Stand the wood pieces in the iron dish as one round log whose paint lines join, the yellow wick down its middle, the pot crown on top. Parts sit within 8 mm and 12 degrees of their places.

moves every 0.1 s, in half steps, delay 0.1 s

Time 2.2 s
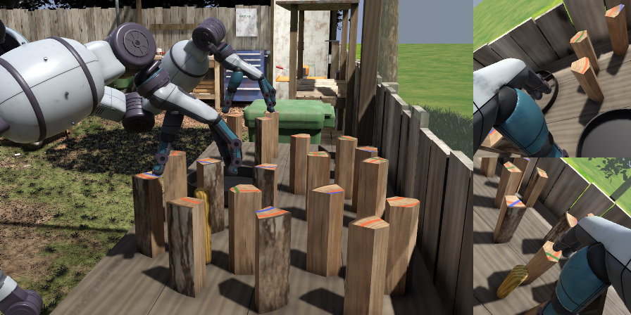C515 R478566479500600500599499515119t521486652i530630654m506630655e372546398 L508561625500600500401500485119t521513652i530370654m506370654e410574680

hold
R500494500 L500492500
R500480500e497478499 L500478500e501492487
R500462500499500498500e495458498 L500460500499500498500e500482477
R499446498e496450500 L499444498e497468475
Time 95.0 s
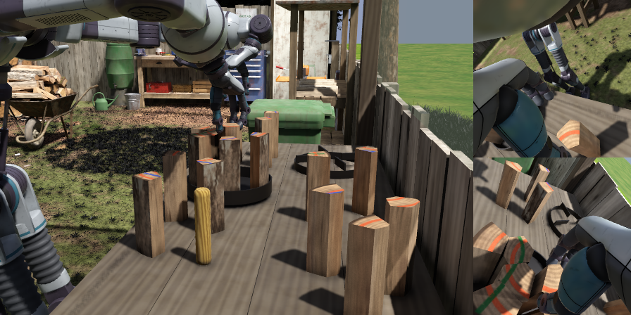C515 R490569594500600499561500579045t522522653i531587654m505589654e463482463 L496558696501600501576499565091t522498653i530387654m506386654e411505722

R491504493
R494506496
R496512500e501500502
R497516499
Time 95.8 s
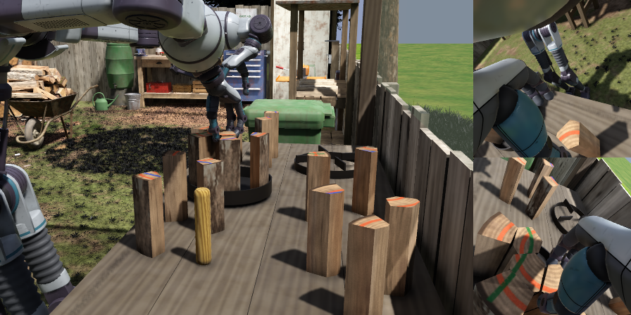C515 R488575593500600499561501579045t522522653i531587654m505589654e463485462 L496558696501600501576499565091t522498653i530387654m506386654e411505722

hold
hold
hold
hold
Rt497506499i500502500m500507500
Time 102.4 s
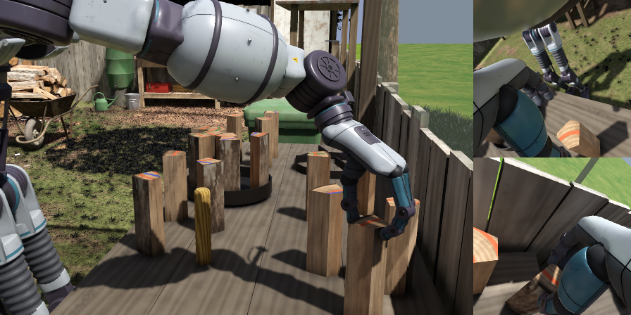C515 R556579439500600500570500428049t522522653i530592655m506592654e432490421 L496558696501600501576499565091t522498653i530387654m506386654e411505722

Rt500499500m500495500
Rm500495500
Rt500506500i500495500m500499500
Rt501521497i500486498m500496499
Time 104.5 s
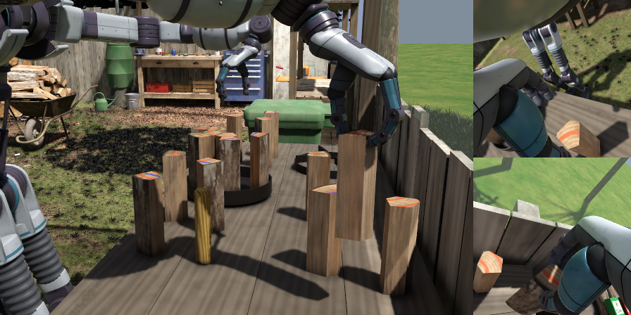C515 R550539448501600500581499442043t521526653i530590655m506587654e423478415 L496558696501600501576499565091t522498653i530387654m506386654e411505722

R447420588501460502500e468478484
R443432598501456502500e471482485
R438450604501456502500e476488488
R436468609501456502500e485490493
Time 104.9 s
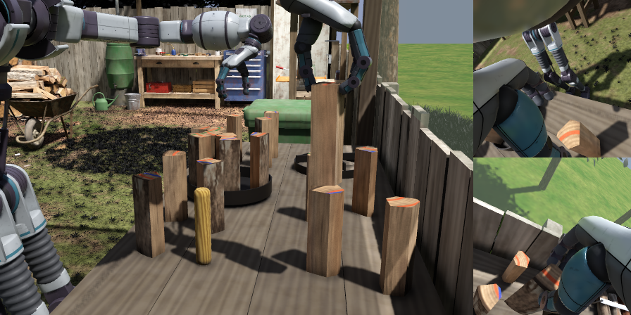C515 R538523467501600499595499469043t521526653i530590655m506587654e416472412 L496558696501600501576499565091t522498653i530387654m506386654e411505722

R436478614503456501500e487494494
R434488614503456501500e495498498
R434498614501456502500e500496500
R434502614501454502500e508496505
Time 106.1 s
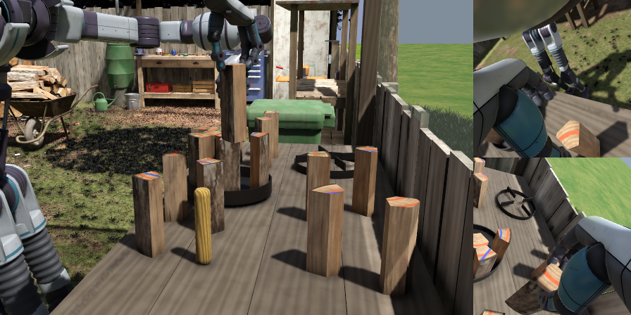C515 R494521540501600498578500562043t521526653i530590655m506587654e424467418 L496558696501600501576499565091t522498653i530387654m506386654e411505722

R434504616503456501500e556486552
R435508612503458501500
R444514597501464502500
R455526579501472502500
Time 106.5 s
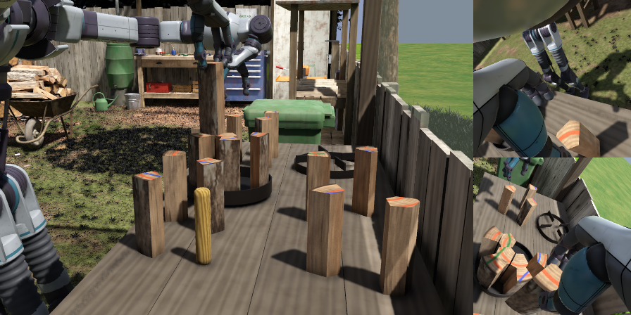C515 R480522563501600498555501583043t521526653i530590655m506587654e436464429 L496558696501600501576499565091t522498653i530387654m506386654e411505722

R470556552503476503500e537524531
R486586525503478503500e525540516
R496610508503482501500e521560505
R501618502502486499500e518564504
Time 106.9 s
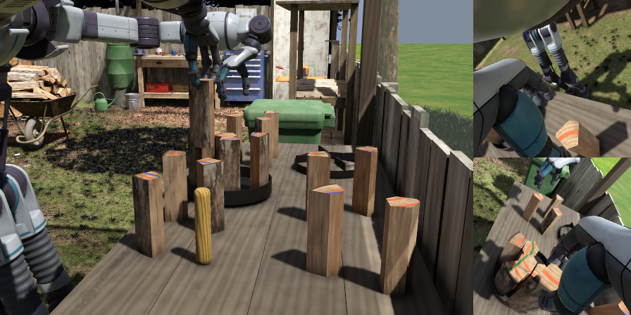C515 R475536573500600498539501592043t521526653i530590655m506587654e444469437 L496558697501600501576499565091t522498653i530387654m506386654e411505722

R499614498500490500500e516560503
R498590501e510548503
R499560503e505532502
R498538501e503520503
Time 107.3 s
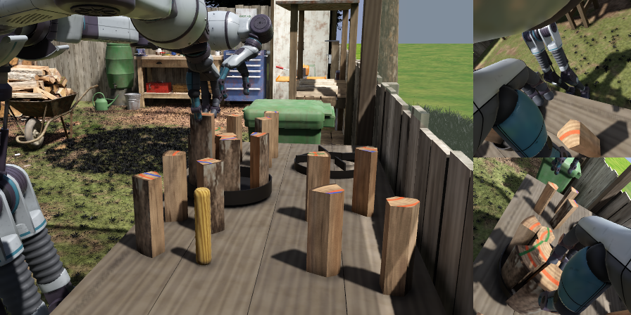C515 R475558573500600499534501594043t521526653i530590655m506587654e448481437 L496558696501600501576499565091t522498653i530387654m506386654e411505722

R499518498
hold
hold
hold
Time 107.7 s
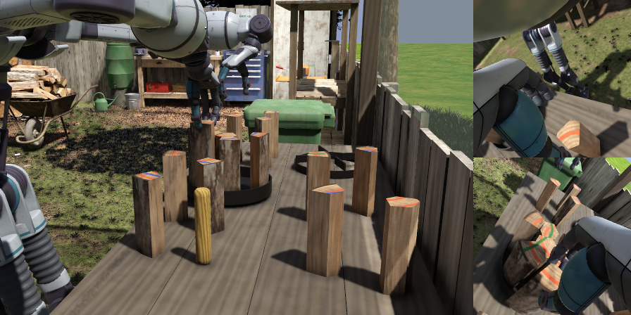C515 R475562573500600499534501594043t521526653i530590655m506587654e448484438 L496558696501600501576499565091t522498653i530387654m506386654e411505722

R501500502502498499500
R503502503504498499500
R505504507504500499500
R507504514504500499500
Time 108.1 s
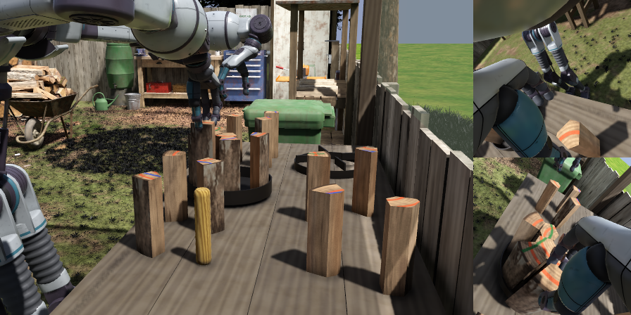C515 R475562573501600501533499594043t521526653i530590655m506587654e448485437 L496558696501600501576499565091t522498653i530387654m506386654e411505722

R511504524
R513504529
R512502527
R510502522
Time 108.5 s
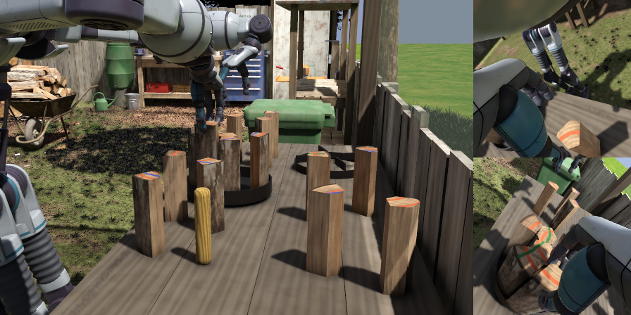C515 R478563579501600502533498594043t521526653i530590655m506587654e451486441 L496558696501600501576499565091t522498653i530387654m506386654e411505722

R506504515
R501506508
R501510502
R501516502e503504503
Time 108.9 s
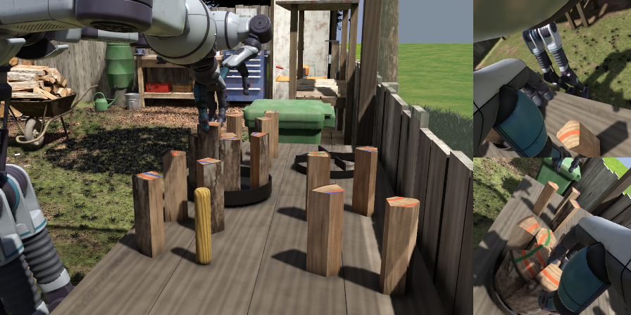C515 R479565581501600502533498594043t521526653i530590655m506587654e453487445 L496558696501600501576499565091t522498653i530387654m506386654e411505722

R501520504498500501500
R505520507494500502500
R504514505
R501510504498500501500
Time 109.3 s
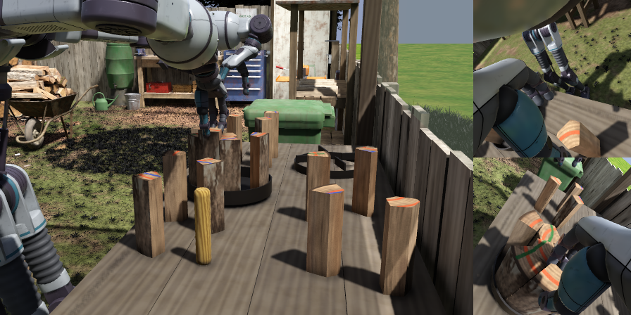C515 R480569582500600499533501594043t521526653i530590655m506587654e455488447 L496558696501600501576499565091t522498653i530387654m506386654e411505722

hold
hold
hold
hold
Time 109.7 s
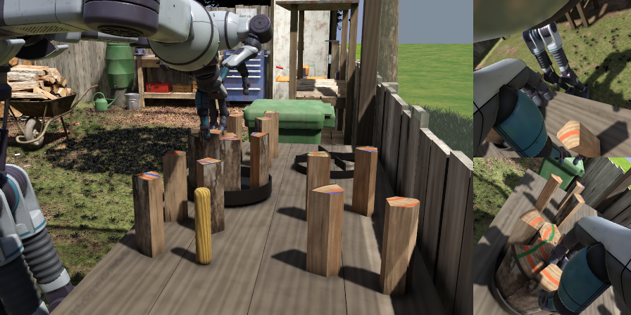C515 R480570582500600499533501594043t521526653i530590655m506587654e455489448 L496558696501600501576499565091t522498653i530387654m506386654e411505722

R500496500
R500492500499498503500
R500494500
hold
R500502500
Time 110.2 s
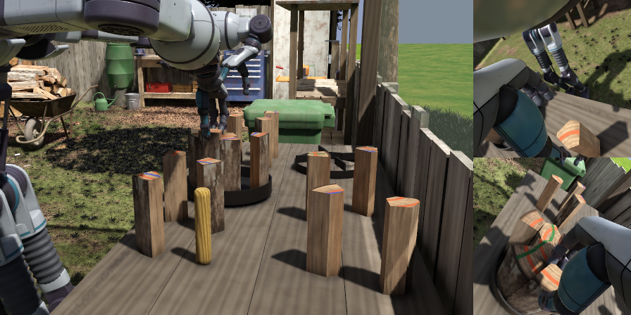C515 R480569582499600499532502595043t521526653i530590655m506587654e456488448 L496558696501600501576499565091t522498653i530387654m506386654e411505722

R500502500
hold
hold
Rt499506499i500502500m500509500
Rt496488500i500513500m500511500
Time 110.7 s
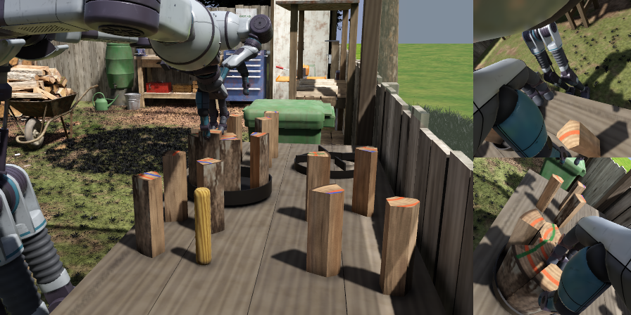C515 R480570582499600499532502595043t521526653i530590655m506587654e456489448 L496558696501600501576499565091t522498653i530387654m506386654e411505722

Rt496483499i500513500m500511499
Ri500512499
R500502500t499497500i499500500m500499500
Rt501507500i500495500m500496501
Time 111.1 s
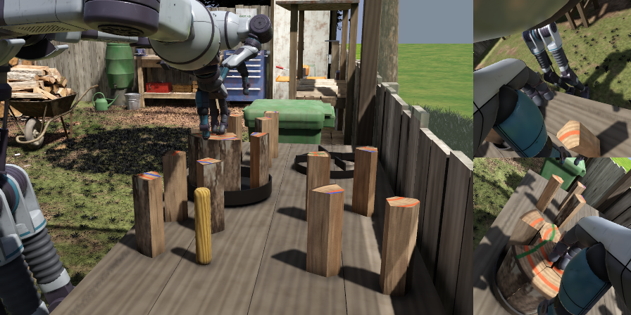C515 R479570582499600499532502595070t518511652i530604654m505599654e456488448 L496558696501600501576499565091t522498653i530387654m506386654e411505722

Rt501509501i500493501
Ri500495500
Rt500503500i500494500
Ri500494500
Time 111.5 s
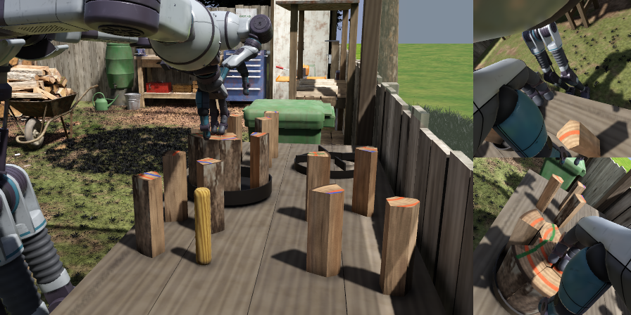C515 R480570582499600499532502595058t518519653i530598655m506595655e456489448 L496558696501600501576499565091t522498653i530387654m506386654e411505722

Ri500498500
Ri500502500
R500498500t503499500i500503500m500502500
R500484500t503495501i500507500m500506500
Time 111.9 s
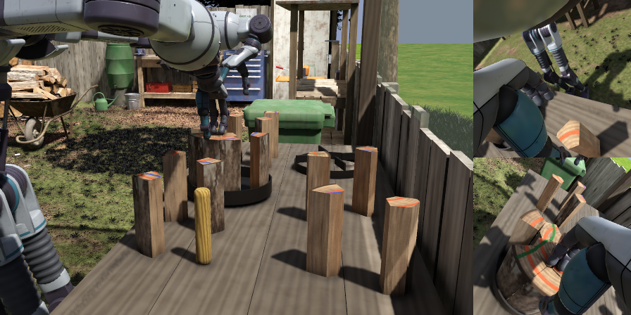C515 R479570582499600499532502595054t518520653i530595655m506595655e456489448 L496558696501600501576499565091t522498653i530387654m506386654e411505722

R503470497t502492501i500509500m500509500
R516458479t501490500i500510500m500510500
R533458458t500489500i500510500m500511500e476472469
R555468429500502500500t500489500i500510500m500511500e465480453
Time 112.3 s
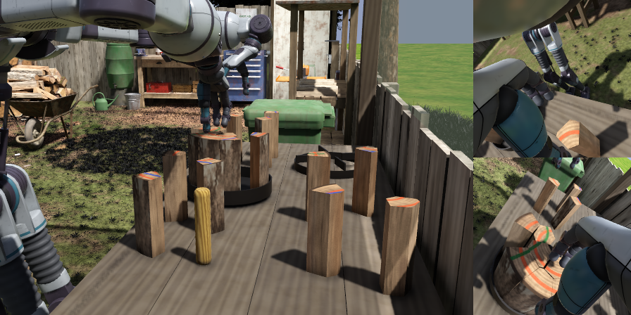C515 R482563579499600499532502595074t521511654i530606655m505606655e454486446 L496558697501600500576499565091t522498653i530387654m506386654e411505722

R572478407500504500500t500491500i500508500m500509500e458494443
R581490395500506500500e456508444
R584488394500506500500e458508450
R582494395500506500500e461512457
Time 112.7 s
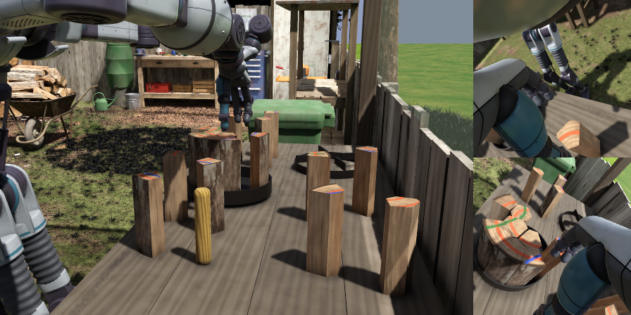C515 R498559560499600499535501594095t521501654i530615655m505616655e445484435 L496558696501600501576499565091t522498653i530387654m506386654e411505722

R581500395500508500500e467516463
R585496396499508498500e472512470
R582500395497508499500e479514478
R584498394499508498500e483512483
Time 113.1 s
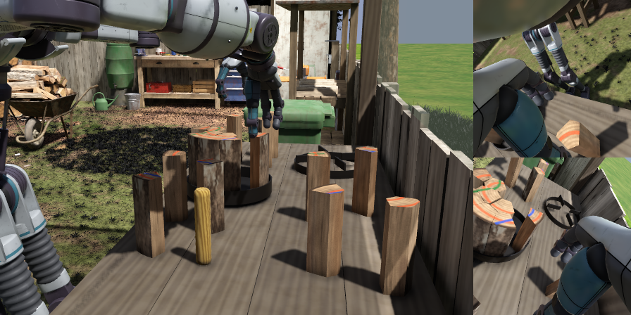C515 R516558537499600499540501592095t521500654i530615655m505616655e438487426 L496558696501600501576499565091t522498653i530387654m506386654e411505722

R583498397499508498500e488510490
R582502395500508500500e494512496
R583500397499506498500e500512500
R582502395497506499500e506512504
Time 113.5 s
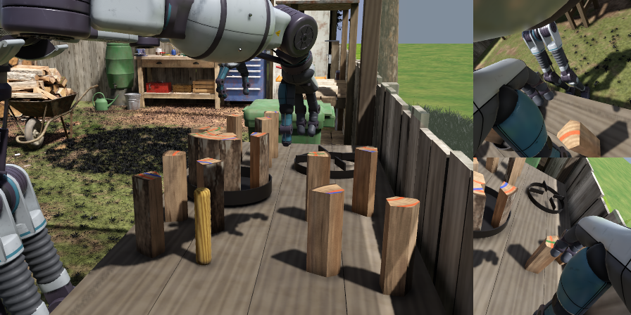C515 R534558514499600500545500589095t521500654i530615655m505616655e435490423 L496558696501600501576499565091t522498653i530387654m506386654e411505722

R582502395497508499500e512512510
R583496397499508498500e517510517
R583498397499508498500e524510525
R583502397499506498500e534512534
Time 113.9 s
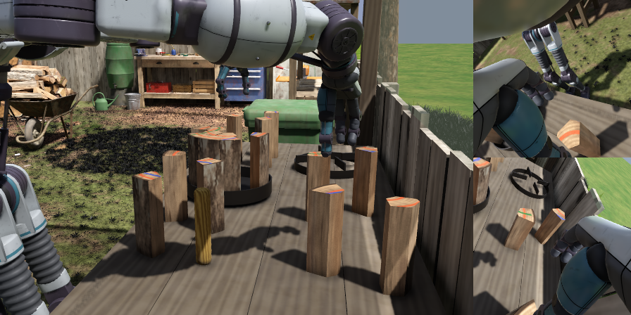C515 R552558491500600500549500587095t521500654i530615655m505616655e437493426 L496558696501600501576499565091t522498653i530387654m506386654e411505722

R581502397497506499500e545514545
R578502405e551512556
R569500417497502499500e555510567
R551502441e548508559
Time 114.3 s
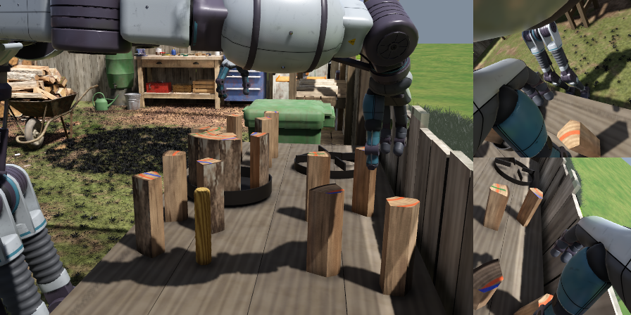C515 R569558470500600501552499585095t521500654i530615655m505616655e446496435 L496558696501600501576499565091t522498653i530387654m506386654e411505722

R532498465e533504543
R513500484e515500522
hold
R499498498
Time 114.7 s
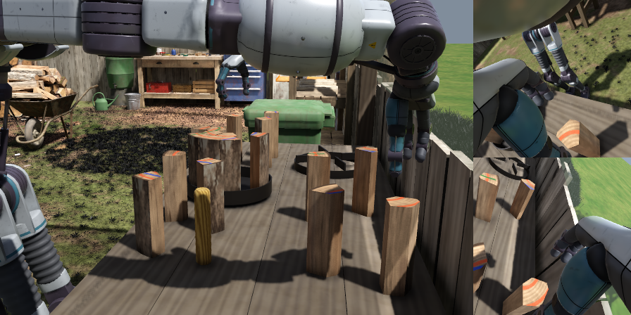C515 R575558463500600500552500585095t521500654i530615655m505616655e454498445 L496558696501600501576499565091t522498653i530387654m506386654e411505722

hold
R500504500i500499500m500499500
R503512501t500504500i500496500m500495500
R503528501500498500500
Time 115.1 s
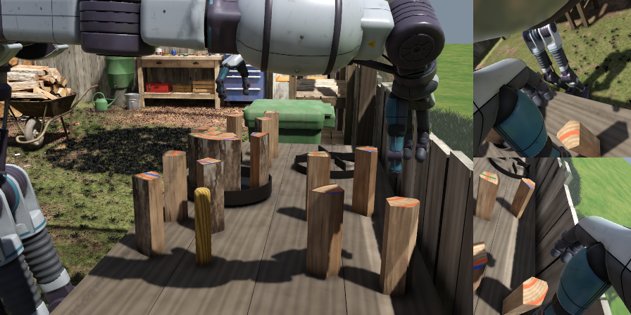C515 R575558463500600500552500585095t521500654i530615655m505616655e454497445 L496558696501600501576499565091t522498653i530387654m506386654e411505722

R501548502500496500500i500496500m500495500
R501562502500496500500t500503500i500496500m500495500
R502568499500496500500t500503500i500496500m500495500
R502564499t500503500i500496500m500495500
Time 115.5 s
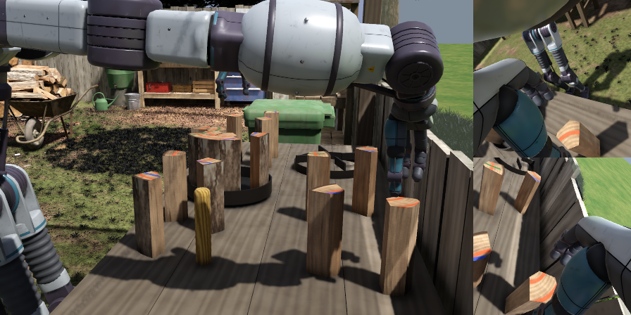C515 R575569463500600500550500587084t521505654i530609655m506609655e455503448 L496558696501600501576499565091t522498653i530387654m506386654e411505722

R500550500t500503500i500496500m500495500
R498534501t500504500i500496500m500495500
R500516500i500496500m500495500
Rt500504500i500496500m500495500
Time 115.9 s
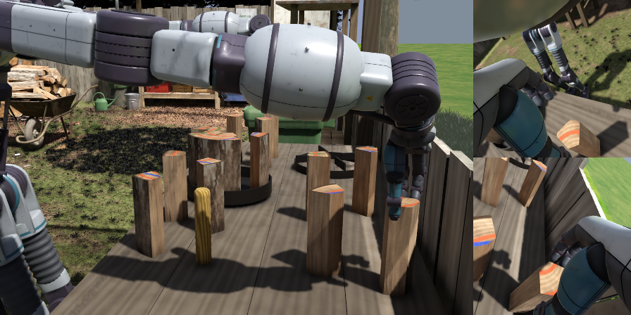C515 R575579463500600500550500587074t521509653i530604655m506602655e457509451 L496558696501600501576499565091t522498653i530387654m506386654e411505722

Rt500504500i500496500m500495500
Rt500504500i500495500m500495500
Rt500504500i500495500m500494500
Rt500504500i500495500m500499500
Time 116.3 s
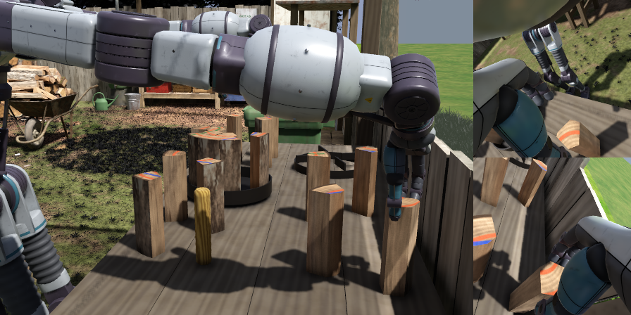C515 R575579463500600500550500587064t521513653i530599655m506596655e457509451 L496558696501600501576499565091t522498653i530387654m506386654e411505722

Rt500504500i500495500
Rt500504500i500494500
Rt500504500i500494500
Rt500505500i500499500
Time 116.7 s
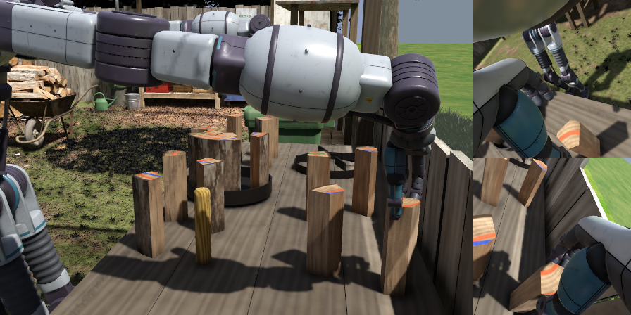C515 R575579463500600500550500587057t521517653i530593655m506596655e457509451 L496558696501600501576499565091t522498653i530387654m506386654e411505722

Rt500501500i500498500m500499500
Rt501513498i500490498m500495499
Rt502525495i500481496m500490498
Rt503535491i500476493m501488496
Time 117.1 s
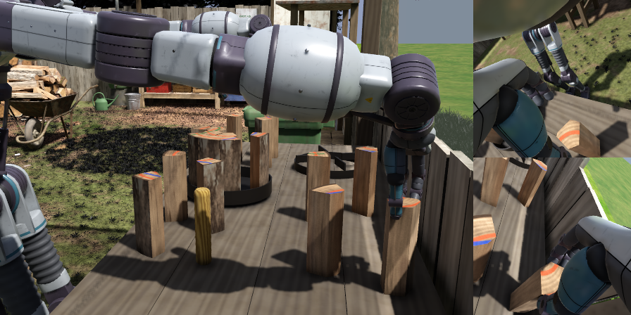C515 R575579463500600500550500587052t521521653i530591655m506595655e457509451 L496558696501600501576499565091t522498653i530387654m506386654e411505722

Rt503534492m501489497
Rt503535491i499474493m500487497
hold
hold
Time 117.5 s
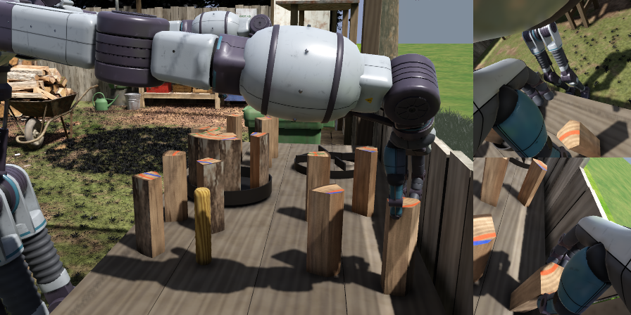C515 R575579463500600500550500587050t522522653i530590654m506593654e457509451 L496558696501600501576499565091t522498653i530387654m506386654e411505722

R498486501
R498468501e495476487
R499438503e493462481
R495410508e489454476
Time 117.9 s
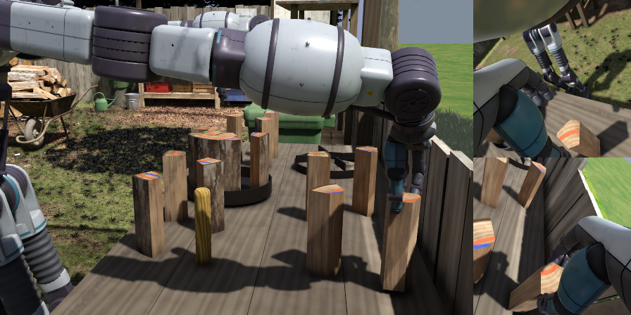C515 R575575463500600500550500587050t522522653i530590654m505593654e456507450 L496558696501600501576499565091t522498653i530387654m506386654e411505722

R489390521500498500500e484446470
R483376530500496500500e481438466
R476378545e479438467
R470384558501496502500e476442469
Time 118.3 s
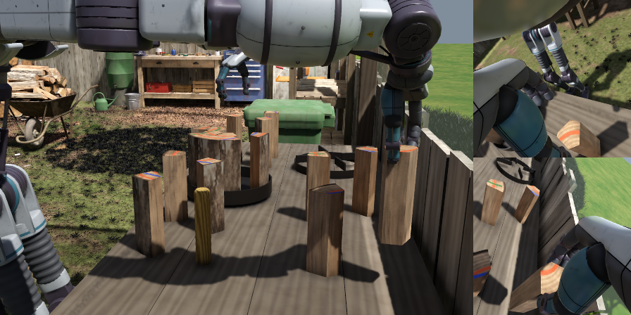C515 R573551468500600499548501588050t522522653i530590654m505593654e453496443 L496558696501600501576499565091t522498653i530387654m506386654e411505722

R462394576500492500500e477448472
R454410588500492500500e478458476
R450422600503492501500e480462480
R446438608503490501500e484468487
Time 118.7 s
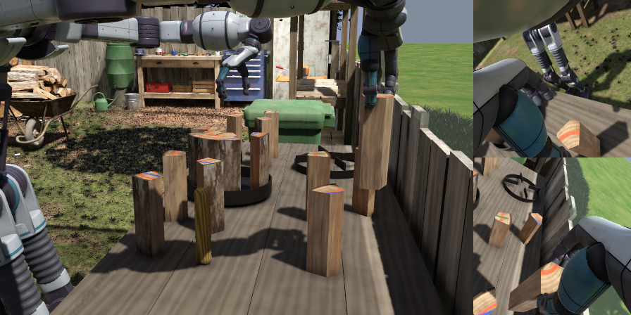C515 R564530484501600498544501590050t522522653i530590654m505593654e447484437 L496558696501600501576499565091t522498653i530387654m506386654e411505722

R442460613501490502500e491478493
R441466618500490500500e492480496
R440476620502490499500e499482503
R438490621503492501500t501535491m501488497e505486507
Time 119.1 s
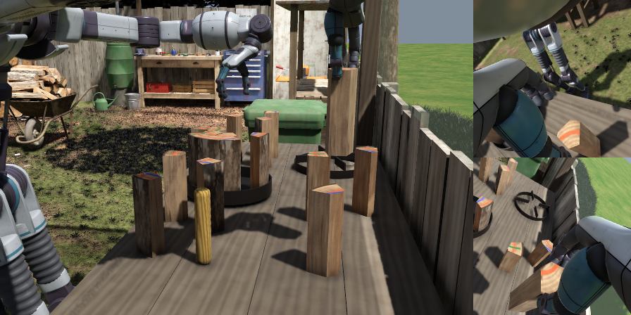C515 R551521509501600498537502593050t522522653i530590654m505593654e445478435 L496558696501600501576499565091t522498653i530387654m506386654e411505722

R438494621503492501500e509488514
R438492621501490502500e514488520
R438492621501490502500e519484527
R439498623501490502500e523486532
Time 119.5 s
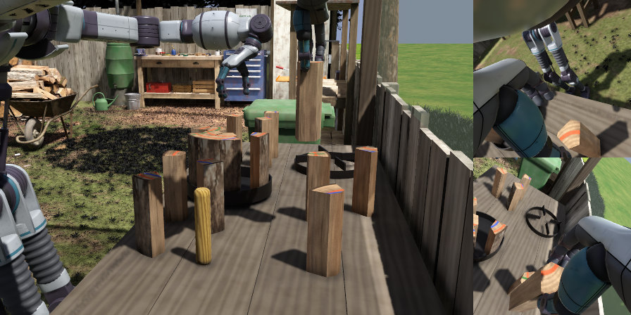C515 R537520535500600498531502595050t521522653i530590654m506593655e446475437 L496558696501600501576499565091t522498653i530387654m506386654e411505722

R438496621502490499500e524484536
R438492621502492499500e526482542
R438494619501492502500e529482549
R438496621501490502500e532482557
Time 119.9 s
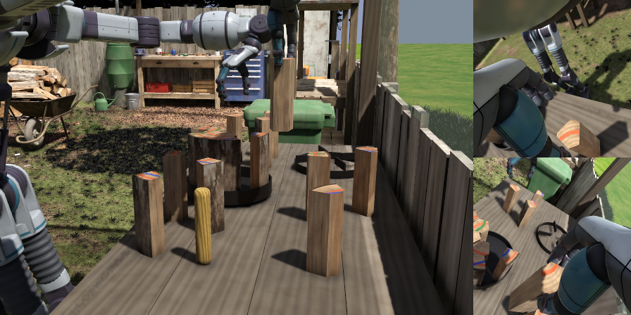C515 R524520561500600498525502597050t521522653i530590654m506593655e451471445 L496558696501600501576499565091t522498653i530387654m506386654e411505722

R440494620502490499500e531480561
R440496620502490499500e531480565
R439498617500492500500e530480570
R443504611500492500500e528484571
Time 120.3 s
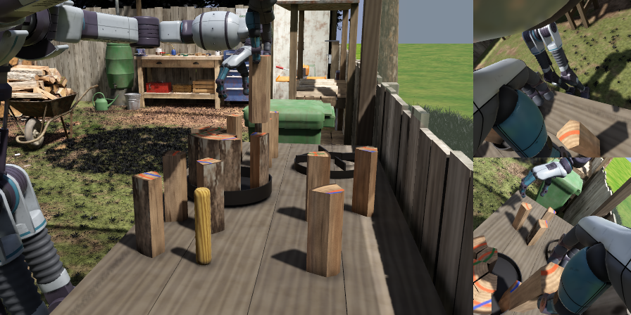C515 R511519587500600498518502598050t521522653i530590654m506593655e458467459 L496558696501600501576499565091t522498653i530387654m506386654e411505722

R453526592500492500500e525498561
R464552569502494499500e522514547
R479584542502494499500e519534529
R490608519e519552516
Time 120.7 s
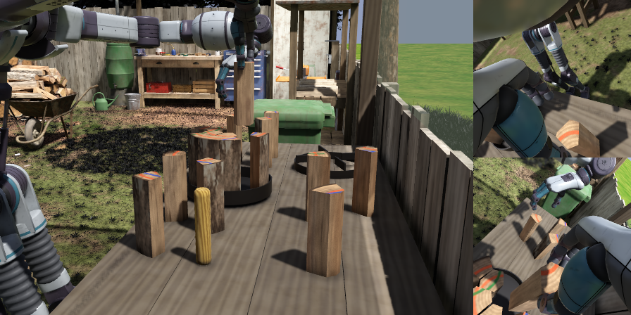C515 R502525604501600497513503599050t521522653i530590654m506593655e464465472 L496558697501600501576499565091t522498653i530387654m506386654e411505722

R498624505501496502500e515564507
R500626500e512564504
R500612500502498499500e510556503
R497596499e508548504
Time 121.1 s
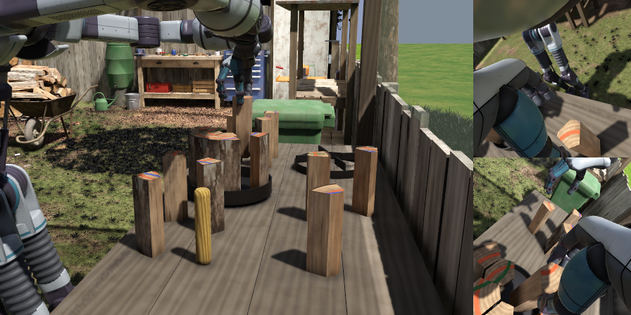C515 R501554607499600498510503599050t521522653i530590654m506593655e468478475 L496558696501600501576499565091t522498653i530387654m506386654e411505722

R499564498e503532503
R499536498
R500516500
hold
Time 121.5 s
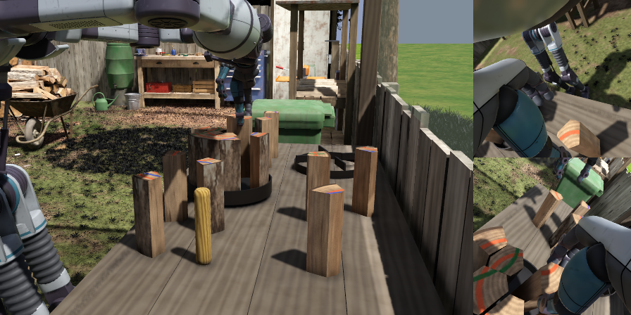C515 R500566607500600498510502599050t521522653i530590654m506593655e469485476 L496558696501600501576499565091t522498653i530387654m506386654e411505722

R500498500
hold
hold
R499500498497500499500
R499502498
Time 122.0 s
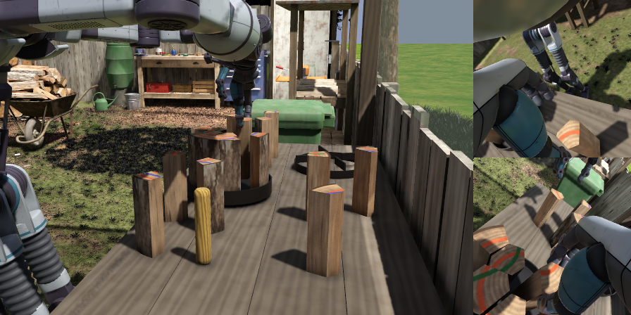C515 R500567607500600498510502599050t521522653i530590654m506593655e469486476 L496558696501600501576499565091t522498653i530387654m506386654e411505722

R500502494
R499502485
R502502478
R503502473
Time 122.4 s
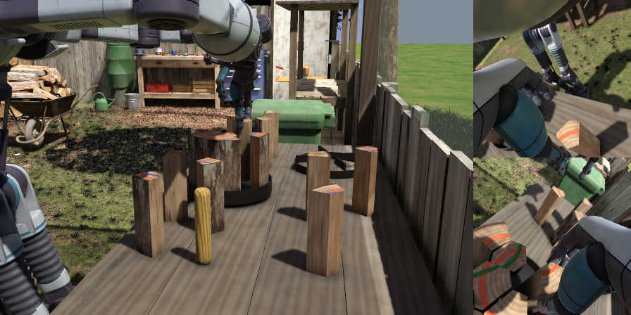C515 R500568606500600497510503599050t521522653i530590654m506593655e468486475 L496558697501600501576499565091t522498653i530387654m506386654e411505722

R502502471
R501502474
R501502478e494498483
R502502482e495496487
